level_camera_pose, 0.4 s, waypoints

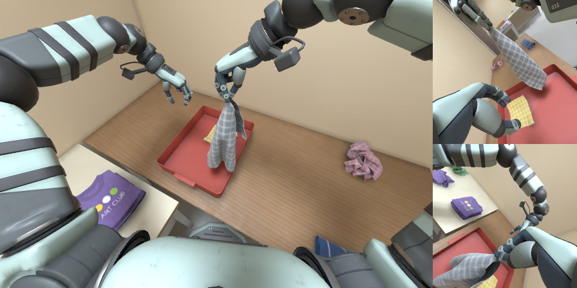R 27 220 288, -3 100 -8, -93 0 37, 0, tips 9 37 104, 18 37 104, 5 44 105, -8 37 47. L -132 333 417, 0 100 -8, -100 1 9, 34, tips 12 -16 104, 20 -63 106, 5 -63 105, -8 -34 55. Base. Head 5 55. Camera 638, 0 82 57, 100 0 0
R507555322497600492407500537000t500500500i500500500m500500500r500500500 L467583354500600492400501509034t500500500i500500500m500500500r500500500 B500500500 E500500

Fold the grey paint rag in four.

R506555322497600492407500537000t506519491i498492496m499491495 L466584354500600492400501509034 B499482465
